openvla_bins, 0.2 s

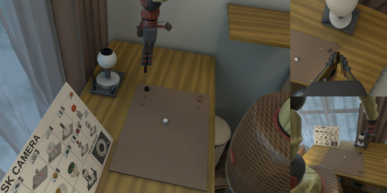R 5 -161 1167, -6 72 69, -16 -69 71, 8. Camera 829, 6 -72 -69

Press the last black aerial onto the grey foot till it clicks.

110 101 145 128 122 123 0
